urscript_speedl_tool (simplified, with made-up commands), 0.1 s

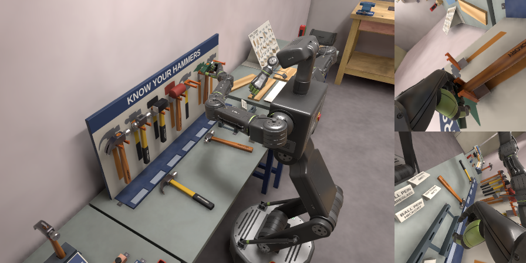R 333 986 1585, -29 94 18, -53 0 -85, 17, tips 15 25 124, 16 69 125, 6 44 75, -10 40 66, -21 39 60. L 39 828 1620, -84 3 54, -54 -6 -84, 31, tips 16 -14 124, 17 -76 125, 6 -43 73, -10 -41 65, -21 -39 58. Base. Camera 1186, -1 62 78, 100 2 0

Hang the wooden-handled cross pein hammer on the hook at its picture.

right: speedl(in_tool([0.000, 0.000, 0.000, 0.00, 0.00, 0.00]), a=5)
right: rq_move(211)
right: set_thumb([0.000, 0.000, 0.000])
right: set_index([0.000, 0.000, 0.000])
right: set_middle([0.000, 0.000, 0.000])
right: set_ring([0.000, 0.000, 0.000])
right: set_little([0.000, 0.000, 0.000])
left: speedl(in_tool([0.009, -0.003, 0.017, 0.03, -0.05, -0.06]), a=5)
left: rq_move(162)
left: set_thumb([0.000, 0.000, 0.000])
left: set_index([0.000, 0.000, 0.000])
left: set_middle([0.000, -0.008, 0.015])
left: set_ring([0.000, 0.000, 0.000])
left: set_little([0.000, 0.000, 0.000])
set_base([0.000, 0.000, 0.00])
